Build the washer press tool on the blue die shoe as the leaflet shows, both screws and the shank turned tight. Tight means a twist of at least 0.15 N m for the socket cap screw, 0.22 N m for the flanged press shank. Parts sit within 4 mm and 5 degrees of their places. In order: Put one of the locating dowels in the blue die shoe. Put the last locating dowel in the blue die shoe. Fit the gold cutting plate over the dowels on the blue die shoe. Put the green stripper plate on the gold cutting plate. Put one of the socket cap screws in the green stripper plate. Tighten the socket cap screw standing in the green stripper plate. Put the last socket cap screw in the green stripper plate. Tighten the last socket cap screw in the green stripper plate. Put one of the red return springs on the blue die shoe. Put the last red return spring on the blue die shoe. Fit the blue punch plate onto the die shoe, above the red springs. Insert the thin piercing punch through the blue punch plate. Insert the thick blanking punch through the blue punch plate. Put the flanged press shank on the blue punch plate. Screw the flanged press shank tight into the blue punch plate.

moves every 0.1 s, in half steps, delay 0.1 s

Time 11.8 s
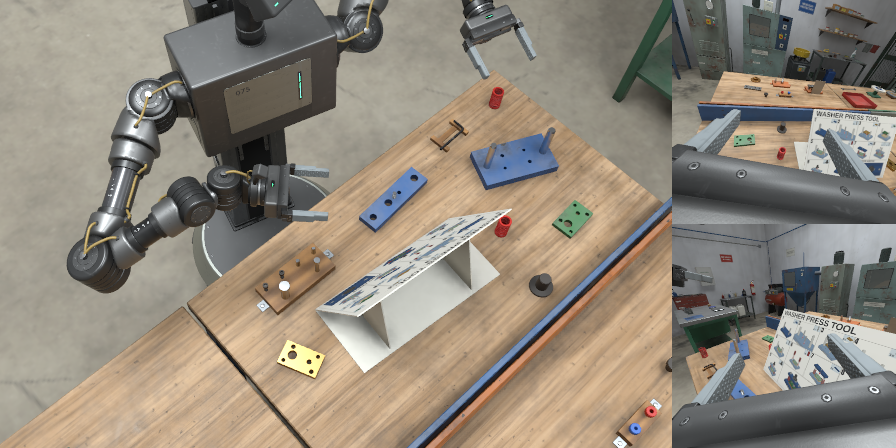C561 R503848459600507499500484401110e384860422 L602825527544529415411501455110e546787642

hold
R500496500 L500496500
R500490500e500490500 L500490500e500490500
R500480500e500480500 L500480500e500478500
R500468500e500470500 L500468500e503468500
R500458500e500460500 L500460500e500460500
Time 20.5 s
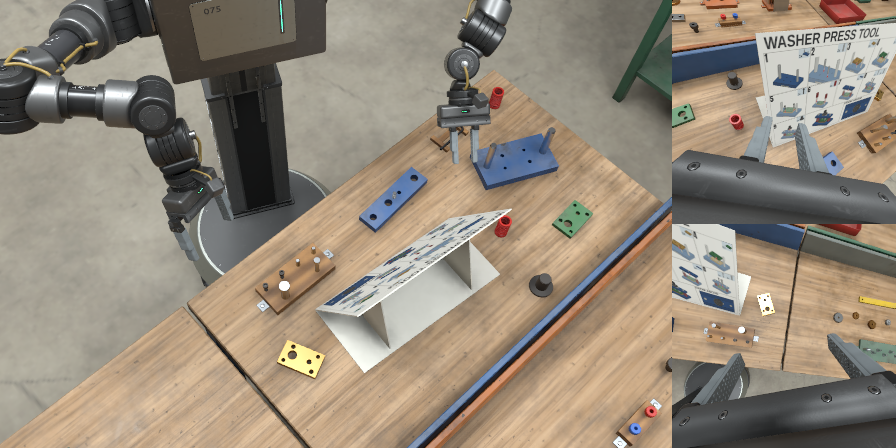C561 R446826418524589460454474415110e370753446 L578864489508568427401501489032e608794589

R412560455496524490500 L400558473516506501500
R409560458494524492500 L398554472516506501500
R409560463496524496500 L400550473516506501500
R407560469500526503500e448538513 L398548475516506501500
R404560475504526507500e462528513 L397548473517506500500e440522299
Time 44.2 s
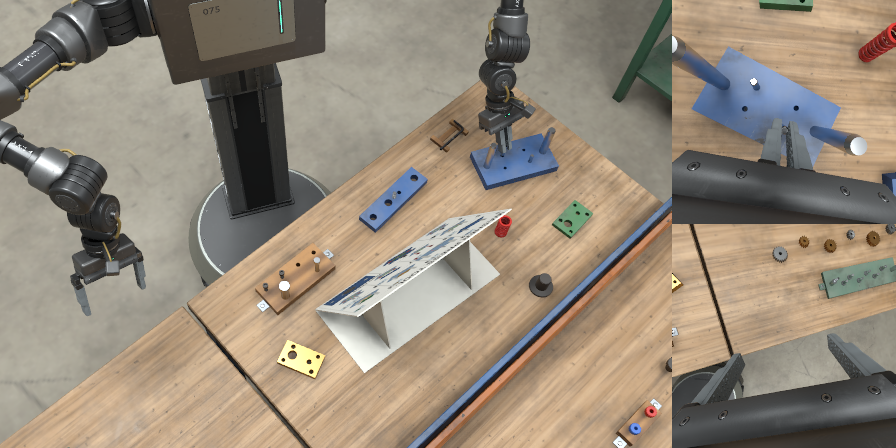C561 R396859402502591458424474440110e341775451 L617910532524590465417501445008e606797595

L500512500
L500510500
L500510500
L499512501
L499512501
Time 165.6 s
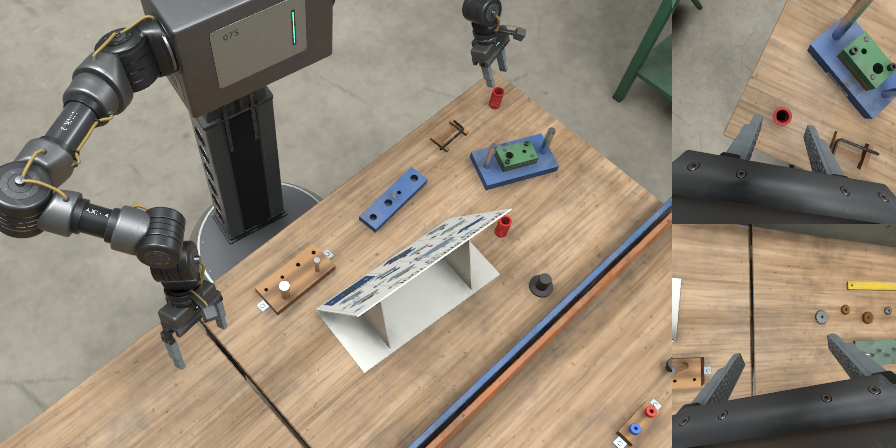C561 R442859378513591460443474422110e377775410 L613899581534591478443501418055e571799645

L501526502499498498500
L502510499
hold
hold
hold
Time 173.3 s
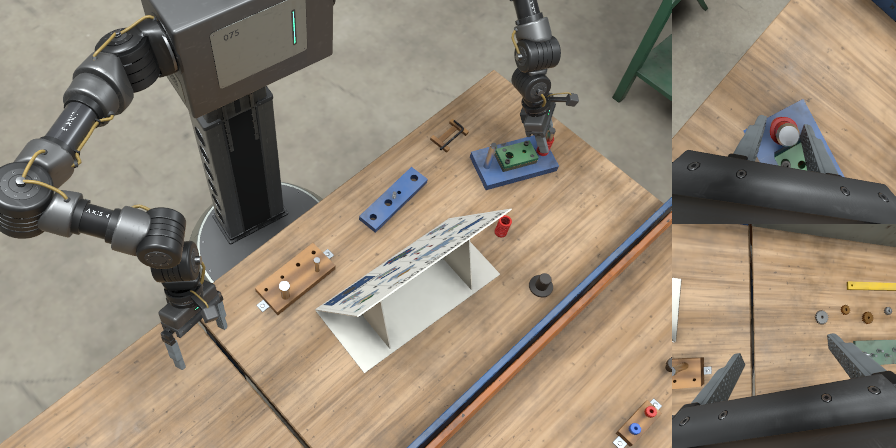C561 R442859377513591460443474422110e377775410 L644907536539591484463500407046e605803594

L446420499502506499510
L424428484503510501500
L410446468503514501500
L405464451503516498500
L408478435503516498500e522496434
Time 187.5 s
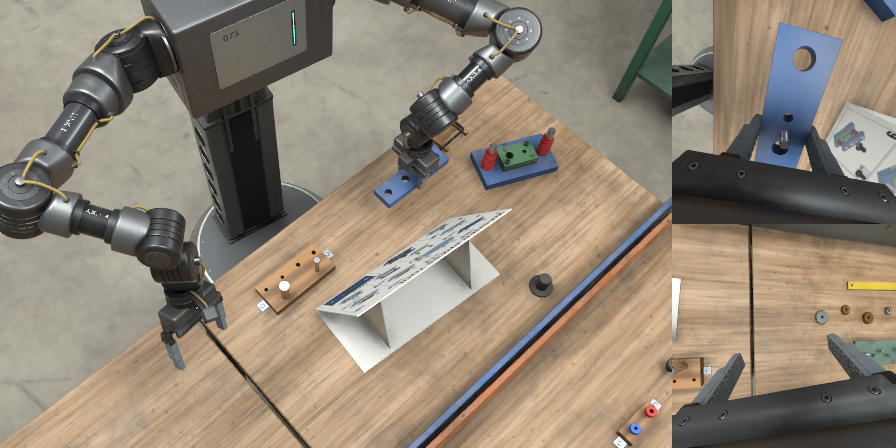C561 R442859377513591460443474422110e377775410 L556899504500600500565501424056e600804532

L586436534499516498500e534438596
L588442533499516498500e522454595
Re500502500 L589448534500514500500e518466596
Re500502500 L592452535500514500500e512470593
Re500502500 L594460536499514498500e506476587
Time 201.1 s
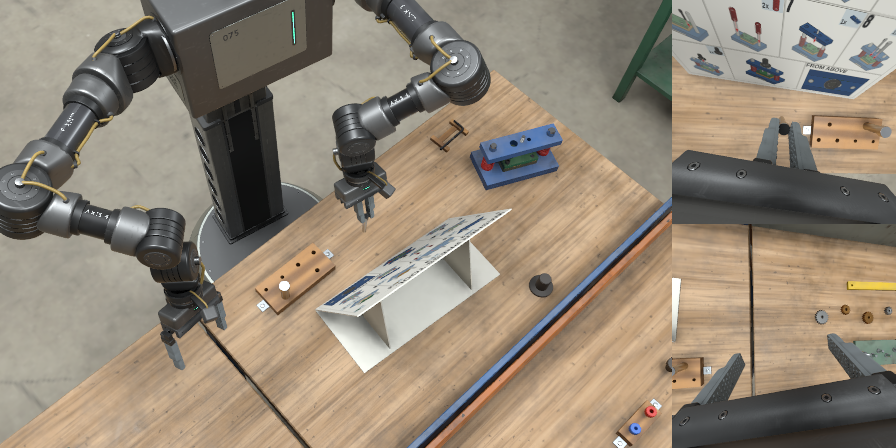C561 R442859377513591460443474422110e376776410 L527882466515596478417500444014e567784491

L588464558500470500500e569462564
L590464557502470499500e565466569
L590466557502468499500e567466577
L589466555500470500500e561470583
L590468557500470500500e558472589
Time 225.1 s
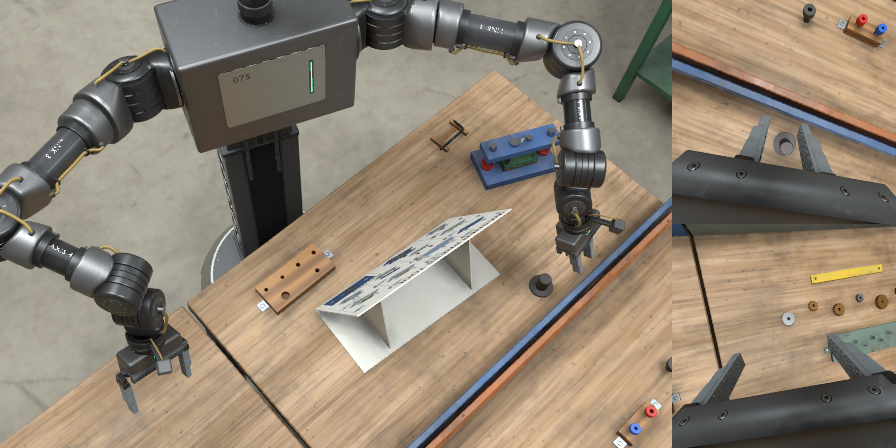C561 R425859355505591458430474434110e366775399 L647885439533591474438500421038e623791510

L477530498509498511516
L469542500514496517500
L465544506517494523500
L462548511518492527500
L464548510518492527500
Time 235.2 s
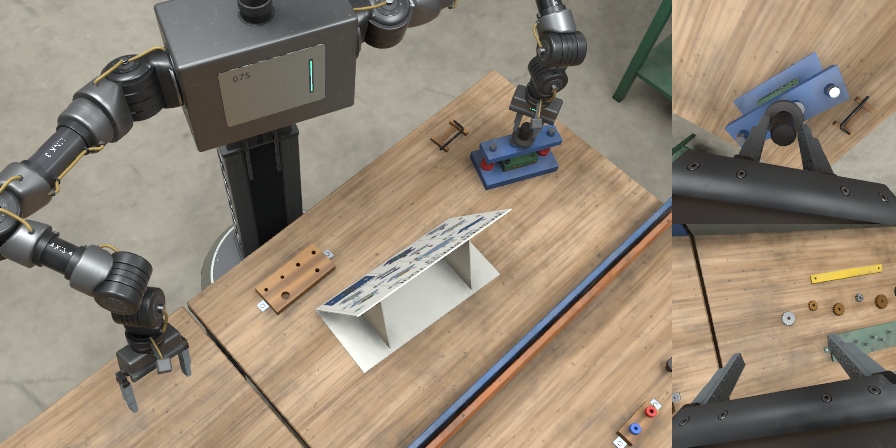C561 R425859355505591458430474434110e366775399 L624887530500600500405500532039e611787581

L500500500500386500500
L498500501500386500500e498506504
L500500500500386500500
L500500500500386500500
L500498500500384500500
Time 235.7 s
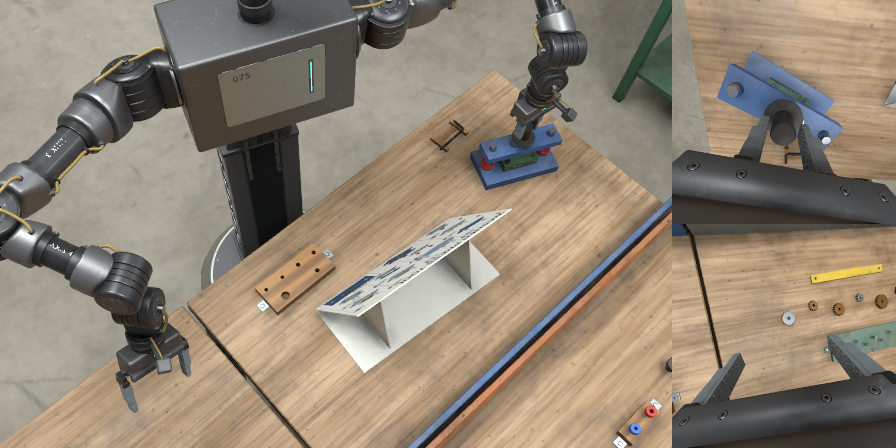C561 R424859355505591458430474434110e366775399 L624887530500600500424500435039e610789581

L500498500500384500500e500508503
L500500500500384500500
L500500500500384500500
L498500501502386499500
L500500500502386499500e501506502
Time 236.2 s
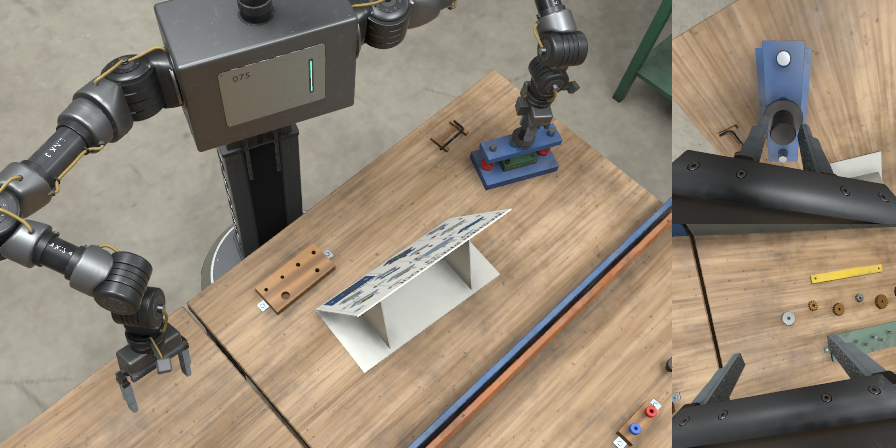C561 R425859355505591458430474434110e366775399 L625887530500600500520500402039e610790582

L500500500500384500500
L500500500500384500500
L500500500500384500500
L500500500500386500500e500504503
L500500500500386500500
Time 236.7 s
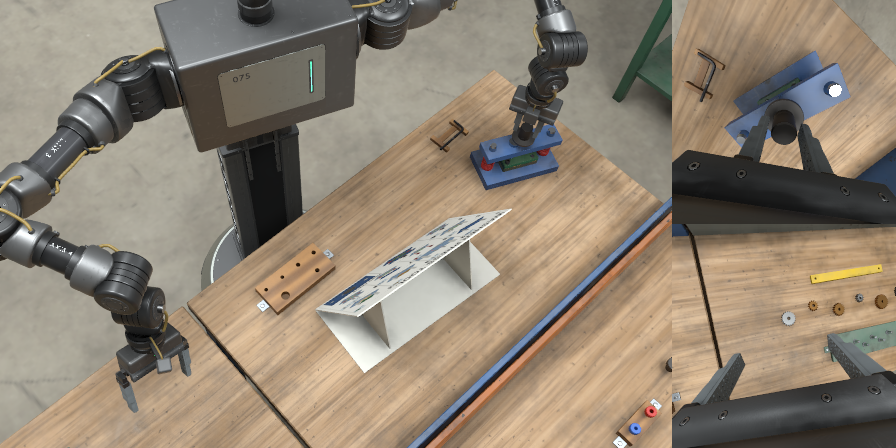C561 R425859355505591458430474434110e366775399 L625887530500600500595500467039e610790581

Re502500499 L500498500500384500500e498508504
L500498500500384500500
L498500501500386500500
L498502501500386500500e498506501
L500500500500384500500
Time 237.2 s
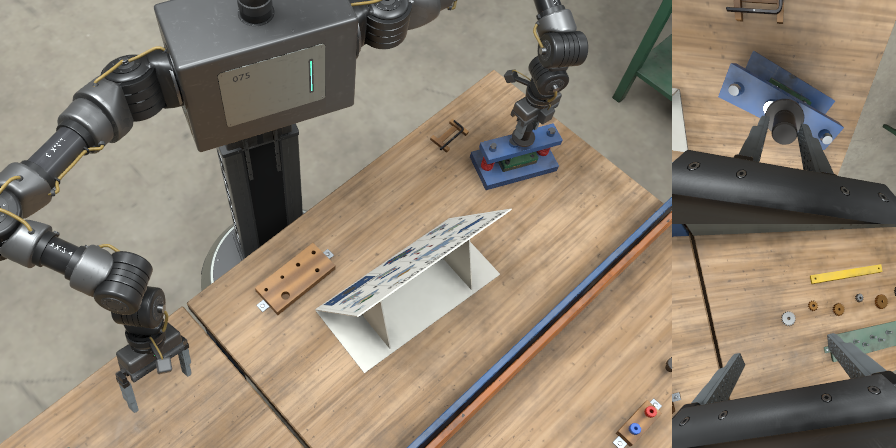C561 R425859355505591458430474434110e366776399 L625887530500600500576500565039e610791582

L500500500500392500461
L500500500500432500500
L500500500500482500500
L499498498500544500500e499504498
L499498498500590500500
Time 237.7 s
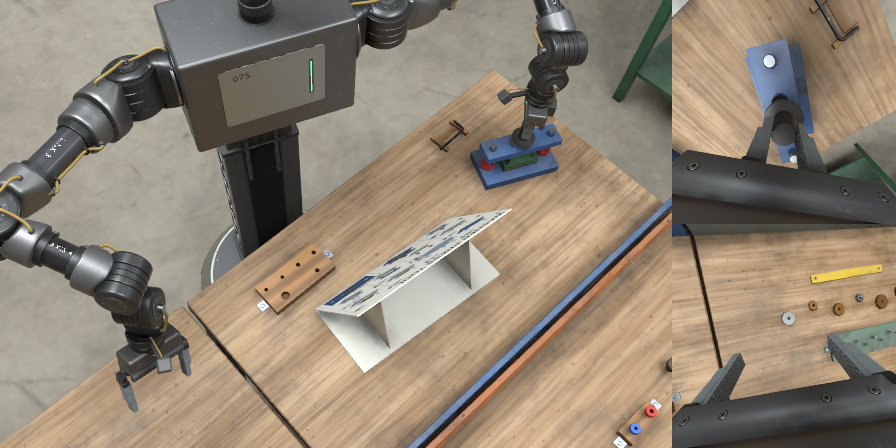C561 R425859355505591458430474434110e366776399 L625887530500600500515500599029e610792582

L499500498500610500500
L499500498500616500500e500498497
L499500498500616500500
L499500498500614500500
L499500498500616500500e502498496
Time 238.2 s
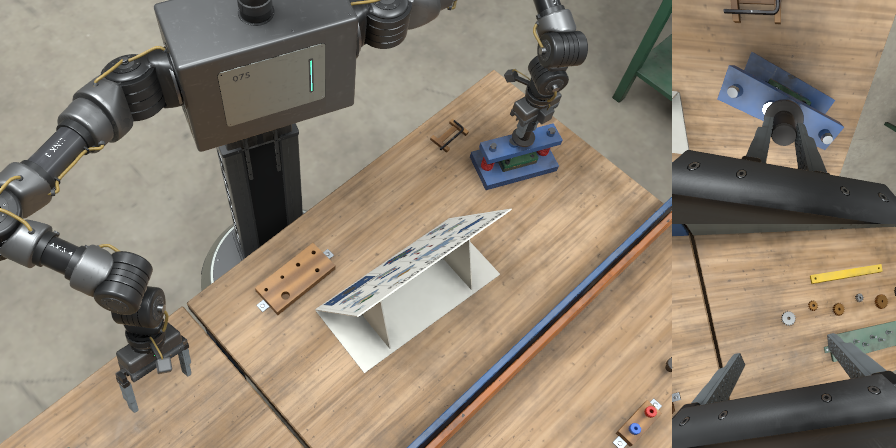C561 R425859355505591458430474434110e366775399 L625888530500600500589500547029e610792582

L499500498500616500500
L499500498500616500500
L499500498500616500500e502498499
L499500498500614500500
L499500498500614500500
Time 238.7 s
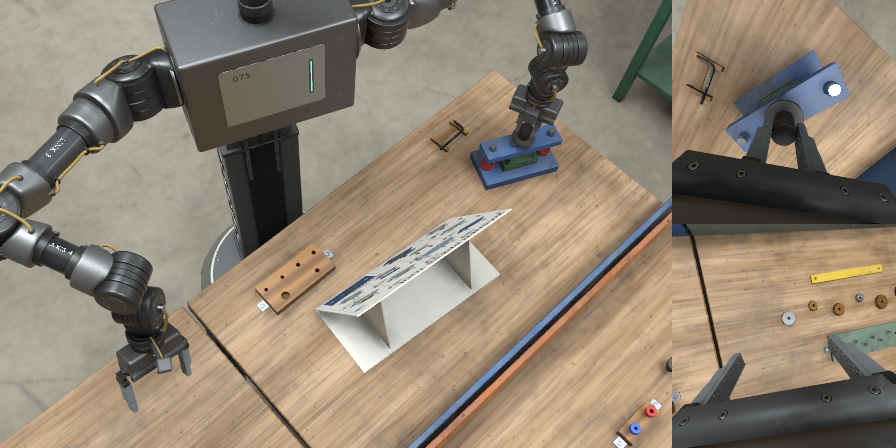C561 R425859355505591458430474434110e366776399 L625888530500600500584500446029e610790582

L499500498500614500500e502498499
L499500498500614500500
L499500498500614500500
L499500498500616500500e503498497
L499500498500616500500
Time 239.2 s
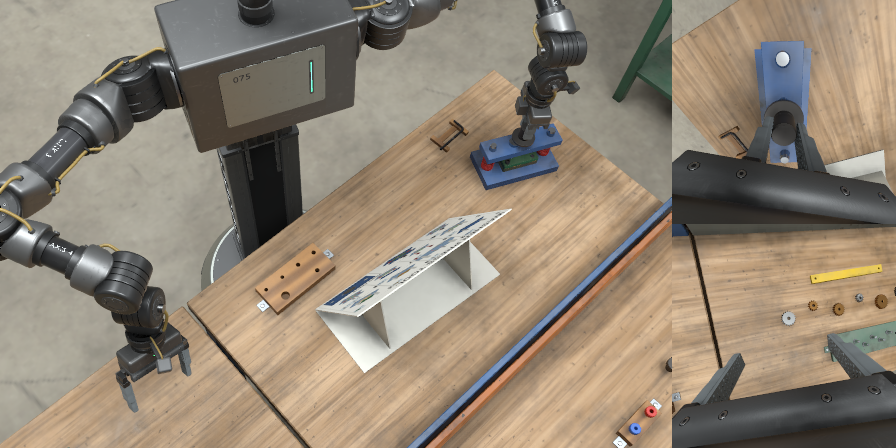C561 R425859355505591458430474434110e366776399 L625888530500600500496500400029e610789581

L499500498500614500500
L499500498500614500500e502500499
L499500498500616500500
L499500498500616500500
L499500498500614500500e502500499
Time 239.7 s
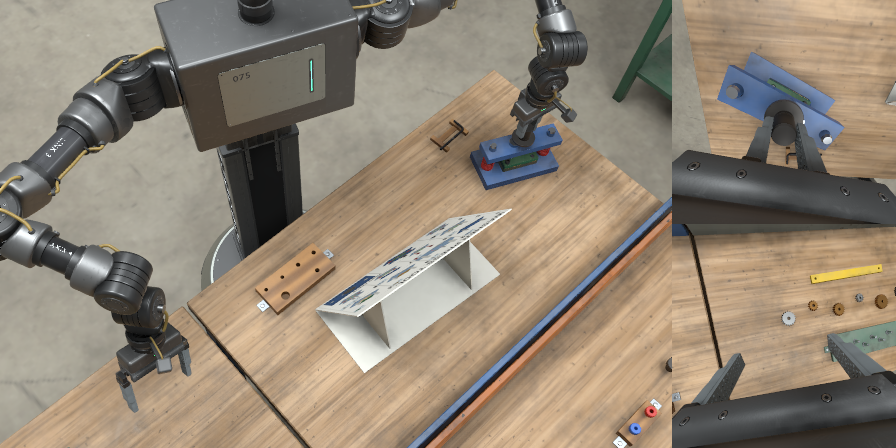C561 R425859355505591458430474434110e366775399 L625888530500600500411500454029e610789581

L499500498500616500500
L499500498500616500500
L499500498500616500500
L499500498500610500510e502500499
L499500498500568500500
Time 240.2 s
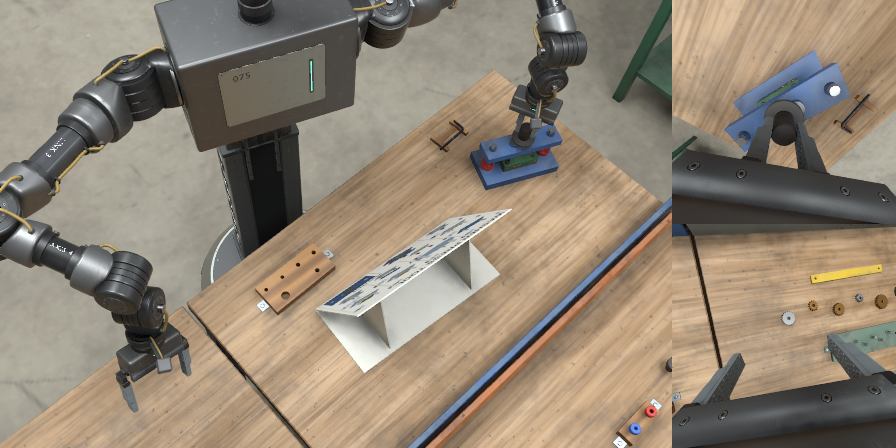C561 R425859355505591458430474434110e366776399 L625888530500600500415500553029e611787580

hold
hold
hold
L501498502
hold
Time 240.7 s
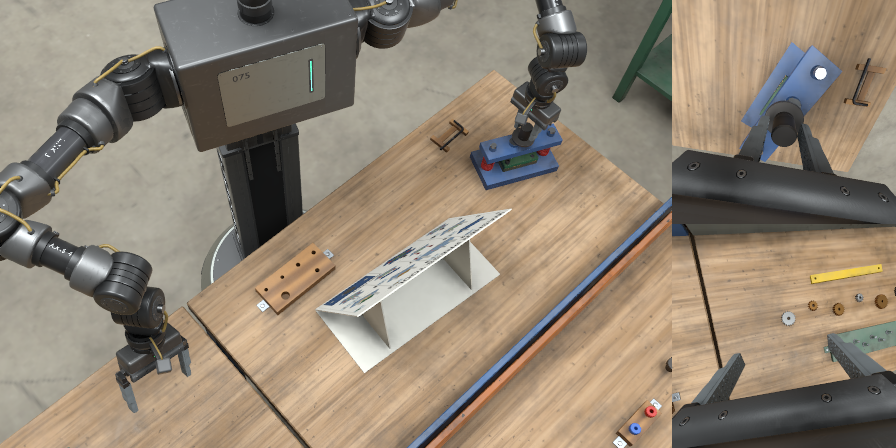C561 R424859355505591458430474434110e366775399 L624888530500600500435500576039e611788580

hold
hold
hold
L500500500500454500500
L500500500500408500500
L500500500502386499500e500506503
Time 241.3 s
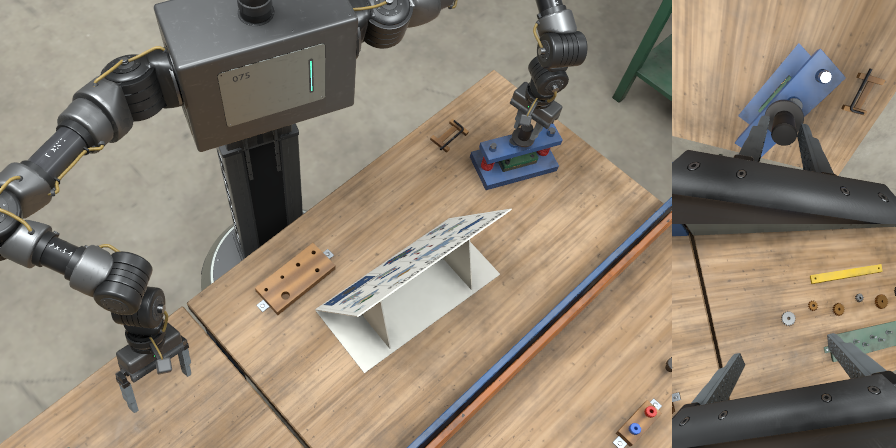C561 R424859355505591458430474434110e366775399 L625888530500600500420500560039e611788581

L500500500502386499500
L499500498500386500500
L498500501500384500500
L498500501500384500500e500506503
L500500500499386498500
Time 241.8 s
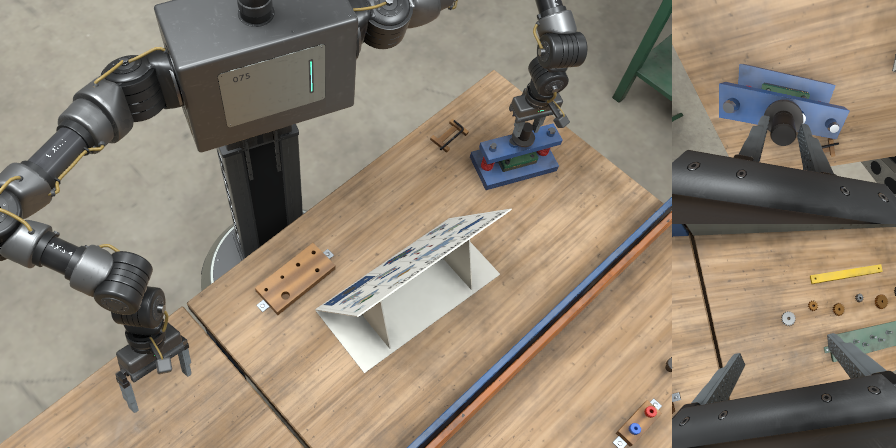C561 R425859355505591458430474434110e366776399 L624888530500600501408500461039e611788581

L500500500499384498500
L500500503500384500500e498506501
L500500500500384500500
L500500500500384500500
L500500500500384500500e500506500
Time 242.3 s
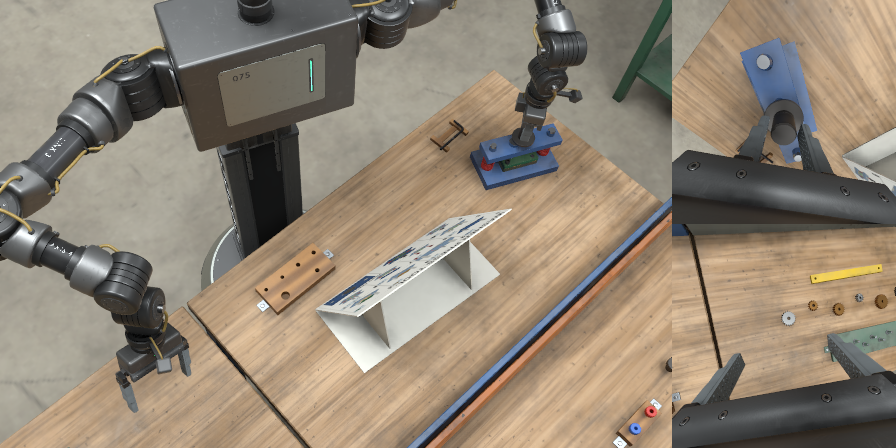C561 R425859355505591458430474434110e366775399 L624888530500600500487500401039e610790581

L500498500500384500500
L500498500500384500500
L498500501500386500500
L500500500500386500500e500508500
L500500500500384500500
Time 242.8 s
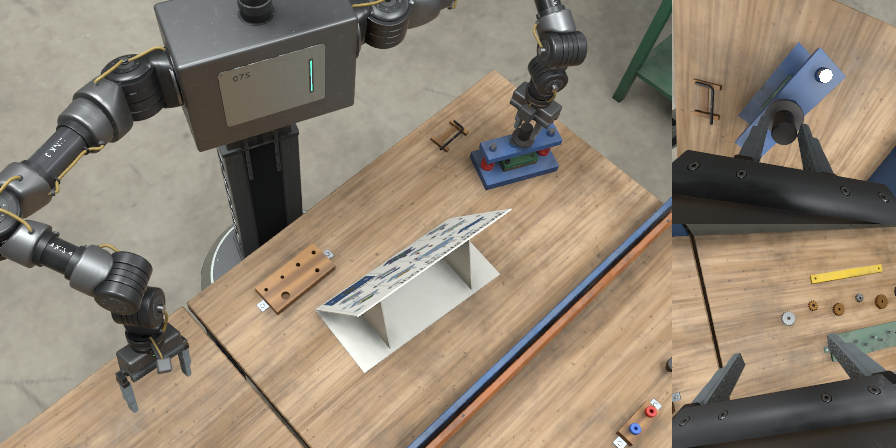C561 R425859355505591458430474434110e366775399 L624888530500600500580500439039e610790582

L500500500500384500500
L500500500500386500500e502504499
L500500500500384500500
L500500500500384500500
L500500500500386500500e499508498
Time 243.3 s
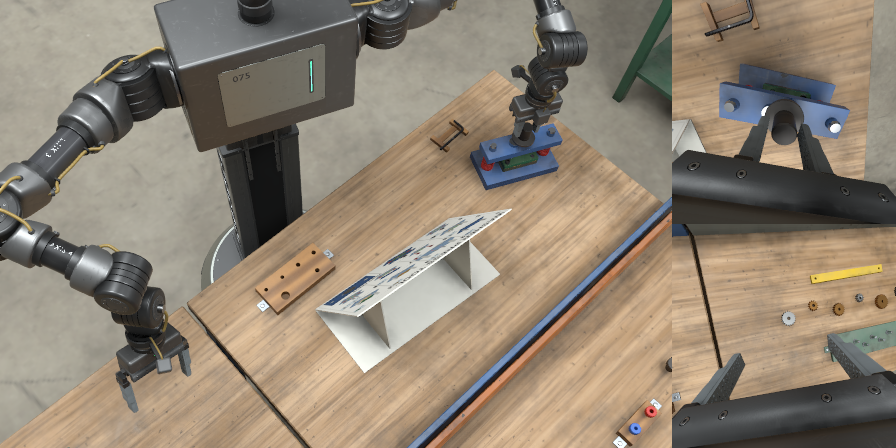C561 R425859355505591458430474434110e366776399 L625888530500600500592500539039e610791582

L499500498500384500500
L500500500500384500500
L498500501500392500461e498506501
L500500500500434500500
L500500500500484500500
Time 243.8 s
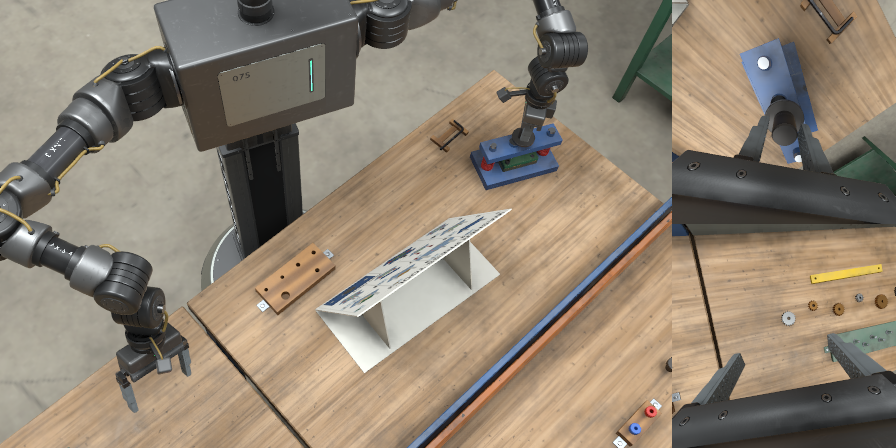C561 R425859355505591458430474434110e366775399 L624888530500600500518500598039e610792582

L500500500500544500500
L499498498500590500500
L499498498500610500500e498496501
L499498498500616500500
L499498498500616500500
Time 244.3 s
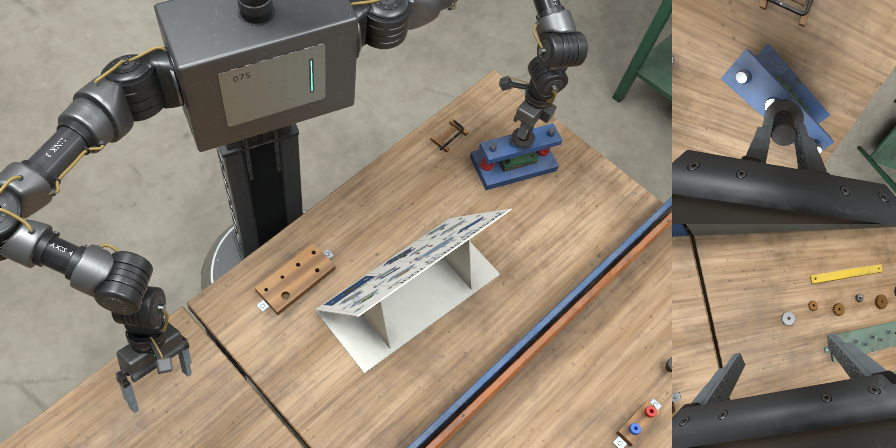C561 R425859355505591458430474434110e366775399 L625888530500600500569500572029e610792582

L499498498500616500500e502496496
L499498498500616500500
L499498498500616500500e502500499
L499498498500616500500
L499498498500616500500
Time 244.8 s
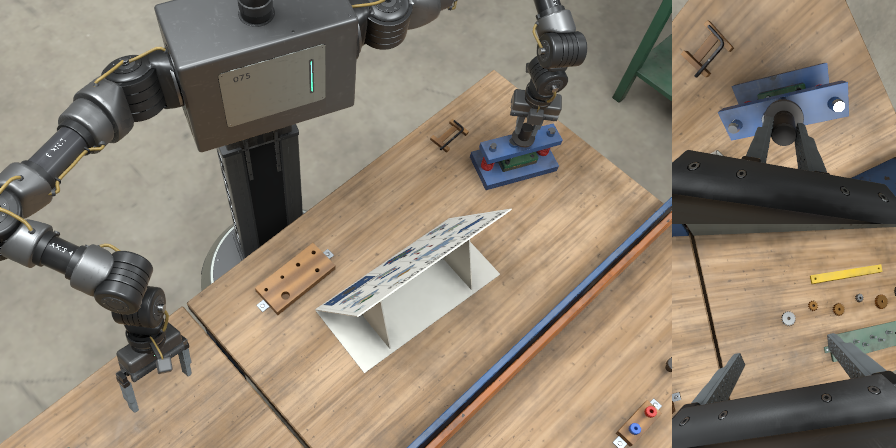C561 R425859355505591458430474434110e366776399 L625888530500600500597500475029e610791582

L499498498500616500500e503498497
L499498498501616502500
L499498498500616500500
L499500498500614500500e502500499
L499500498500616500500
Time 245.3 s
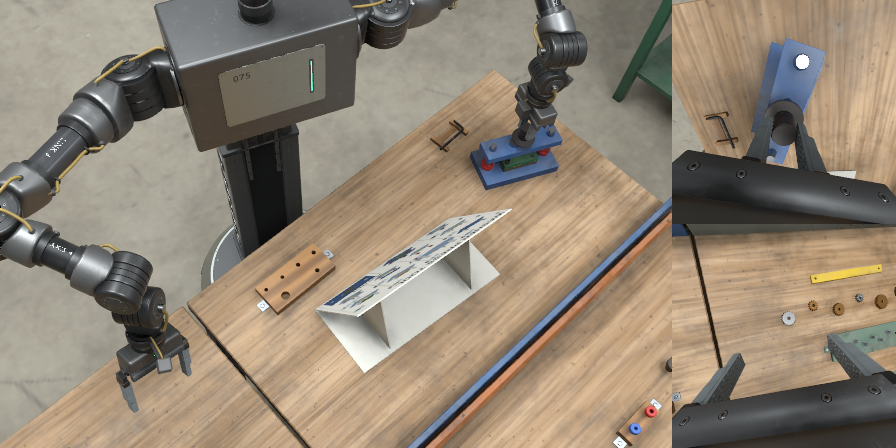C561 R425859355505591458430474434110e366776399 L625888530500600500527500404029e610789581

L499500498500616500500
Re502500499 L499500498502614499500e502500499
L499500498502614499500
L499500498502616499500
L499500498502616499500
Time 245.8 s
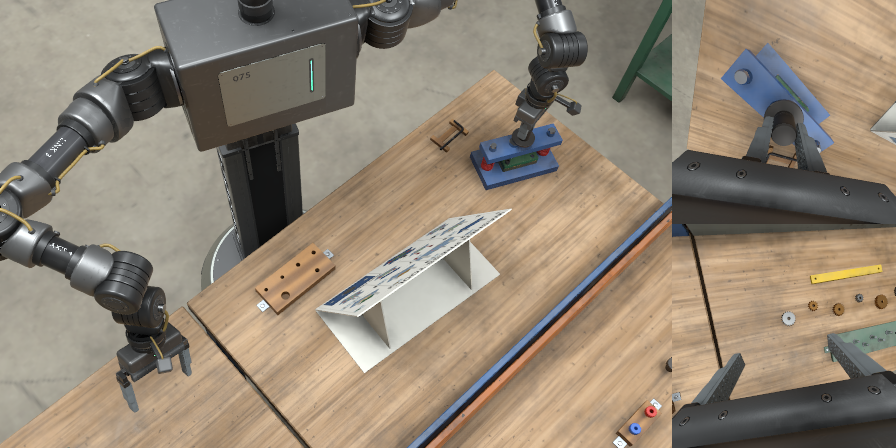C561 R425859355505591458430474434110e366776399 L625888530500600500430500428029e610789581

L499500498502616499500e501500502
L499500498500616500500
L500500500500614500500
L500500500500616500500
L499500498500614500500e501500502
